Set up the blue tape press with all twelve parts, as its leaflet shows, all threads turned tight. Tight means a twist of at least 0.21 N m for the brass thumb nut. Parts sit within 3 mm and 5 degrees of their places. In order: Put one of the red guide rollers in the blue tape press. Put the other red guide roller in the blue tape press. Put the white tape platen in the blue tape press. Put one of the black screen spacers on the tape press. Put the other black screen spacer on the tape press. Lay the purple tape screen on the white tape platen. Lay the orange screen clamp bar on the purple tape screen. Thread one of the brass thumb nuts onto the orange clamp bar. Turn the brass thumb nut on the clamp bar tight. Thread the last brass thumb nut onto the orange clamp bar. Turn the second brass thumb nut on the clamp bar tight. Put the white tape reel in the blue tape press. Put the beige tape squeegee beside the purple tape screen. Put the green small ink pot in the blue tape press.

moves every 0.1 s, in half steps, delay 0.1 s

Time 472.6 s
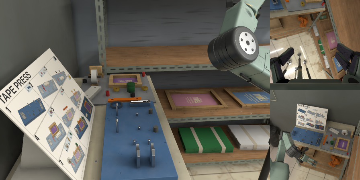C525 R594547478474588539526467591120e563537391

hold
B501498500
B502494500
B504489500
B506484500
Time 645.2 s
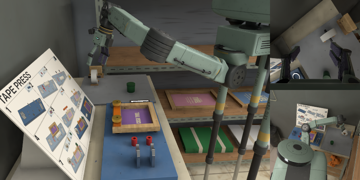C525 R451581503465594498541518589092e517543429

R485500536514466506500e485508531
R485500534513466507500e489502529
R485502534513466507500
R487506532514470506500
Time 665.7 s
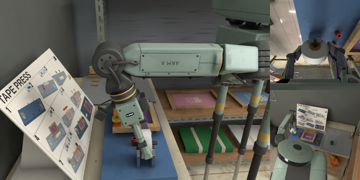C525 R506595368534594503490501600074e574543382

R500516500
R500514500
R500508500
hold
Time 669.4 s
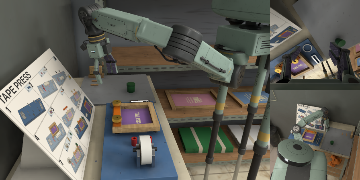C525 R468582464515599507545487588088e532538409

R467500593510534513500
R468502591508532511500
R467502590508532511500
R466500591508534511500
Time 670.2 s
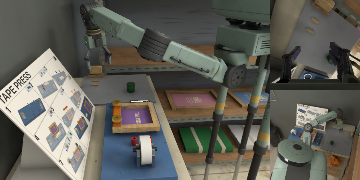C525 R454583505505599514585488552088e514544436

R468502588508534511500
R470506587507532513500
R471508583505532511500
R472512577505530511500
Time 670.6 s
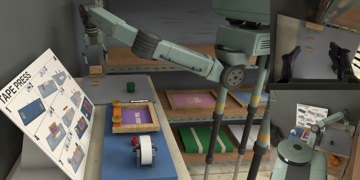C525 R447583525502598519596493528088e509548453

R476518565504524510500
R482524548504516507500
R488524531503510506500
R496522510
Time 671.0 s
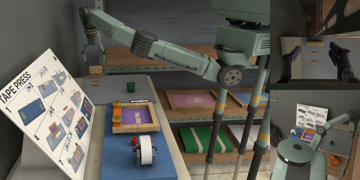C525 R442587539500598522600498509088e507551468

R499516501501502501500
R499508499
R499504499500500500500
hold
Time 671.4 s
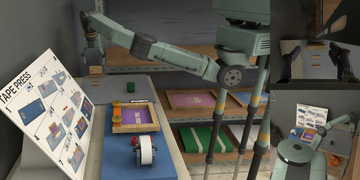C525 R441591541499597522600500507088e507553468

hold
hold
R503510497500498500500
R507522496500496500500
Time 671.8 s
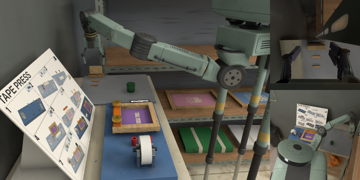C525 R441591541499598522600500507088e507553468

R507536496500494500500
R506542497
R501534499
R500522500
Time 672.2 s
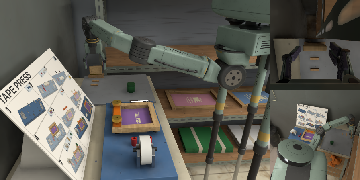C525 R443599540498598522600500510088e506556463

hold
hold
R500500500
R500500500500500500469
hold
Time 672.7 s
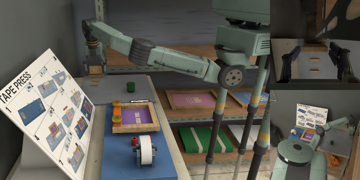C525 R443601540498598522600500510088e505557462

hold
hold
hold
hold
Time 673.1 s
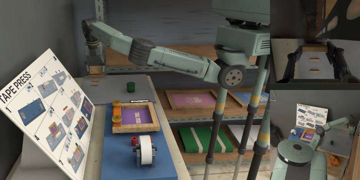C525 R443601540498598522600500510070e505557462

hold
hold
hold
hold
R500488500
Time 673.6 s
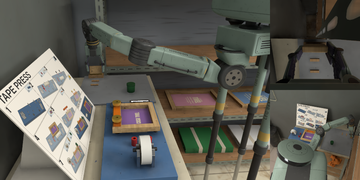C525 R443601540498598522600500510069e505557462

R500474500
R500458500
R499450493
R501452469
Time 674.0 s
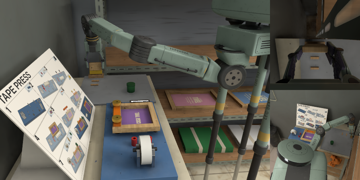C525 R442594539498598522600500510069e506555463

R503462439
R506470417
R513478404
R529484403
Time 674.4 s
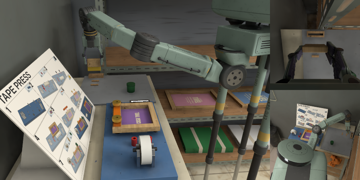C525 R444586525497598522600500510069e508550454

R543486406
R554488412
R561490416
R568490421e551486406
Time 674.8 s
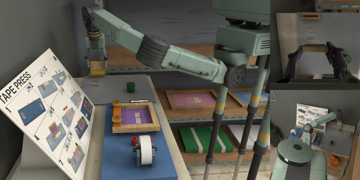C525 R453583505497597522599501510069e514548431

R572490422
R572492425
R572494425
R572496422
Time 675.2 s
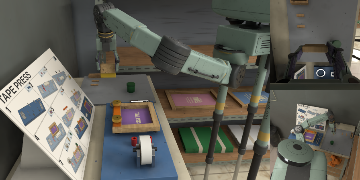C525 R469582488497598522600501510069e526546411

R571496427
R574498424
R574500424
R571502427
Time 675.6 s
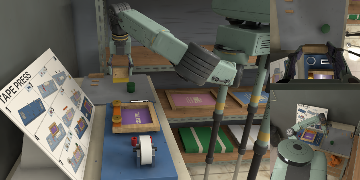C525 R485581471497598522599501510069e542548395

R565506429
R562510435
R558516439
R542522454
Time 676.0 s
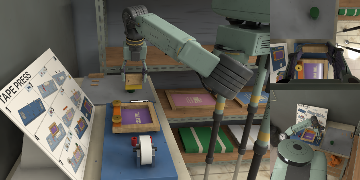C525 R499583456497598522599501510069e559553383

R527528471
R513528485
R503520494
R500512500
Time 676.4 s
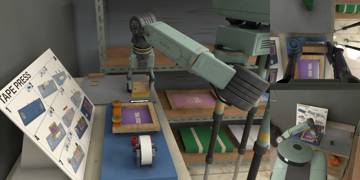C525 R504588450498598522600500510069e567558378

hold
R500502500
hold
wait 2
R500500500500500503500
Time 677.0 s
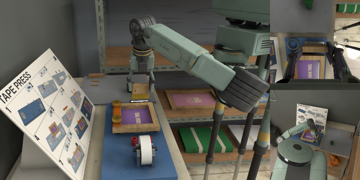C525 R504589450498598522600500510069e567559378

R500502500500500506500
R500504500498500510500
R501504499498500513500
R503504500500500514500
